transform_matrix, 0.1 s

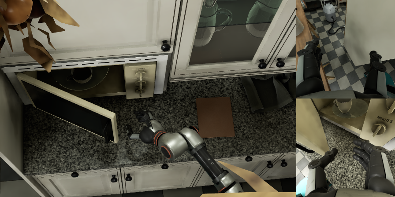R 579 -239 161, 63 54 -56, 65 -76 0, 40, tips 0 -30 145, 23 28 146, 0 27 147, -23 27 146. L 575 529 344, 68 -39 -62, -49 -87 1, 126, tips 0 76 145, 23 -74 147, 0 -74 147, -23 -74 147. Camera -11 -200 1851, 37 -6 -93, -9 -100 2
right matrix: 0.428 0.647 0.631 0.579 0.358 -0.762 0.539 -0.239 0.830 -0.005 -0.558 0.161; gripper: 0.040; thumb: 0.000 -0.030 0.145; index: 0.023 0.028 0.146; middle: 0.000 0.027 0.147; ring: -0.023 0.027 0.146
left matrix: 0.541 -0.492 0.682 0.575 -0.298 -0.871 -0.392 0.529 0.787 0.009 -0.617 0.344; gripper: 0.126; thumb: 0.000 0.076 0.145; index: 0.023 -0.074 0.147; middle: 0.000 -0.074 0.147; ring: -0.023 -0.074 0.147

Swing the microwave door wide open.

right matrix: 0.409 0.686 0.602 0.622 0.380 -0.728 0.571 -0.222 0.830 -0.005 -0.558 0.161; middle: 0.000 0.028 0.147
left matrix: 0.540 -0.492 0.683 0.575 -0.297 -0.871 -0.393 0.529 0.787 0.009 -0.616 0.344
